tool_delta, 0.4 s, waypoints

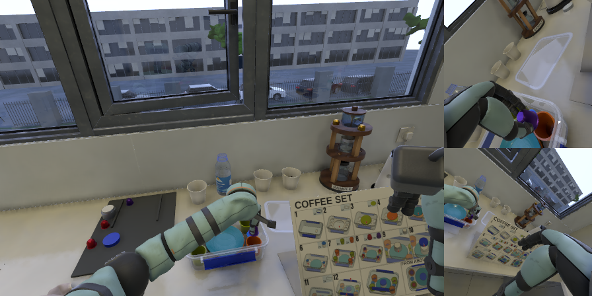R 185 182 151, 0 100 0, 38 0 93, 81, tips 13 -10 103, 18 89 104, 3 90 105. L 76 519 494, 0 100 0, -35 0 -94, 22, tips 12 -21 105, 18 -54 106, 3 -55 105. Base. Camera 1394, -2 43 90, 100 5 0

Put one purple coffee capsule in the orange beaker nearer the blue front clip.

R500500500500500500500 L499499507500500500486t501492499i499506498m500500500 B500500500
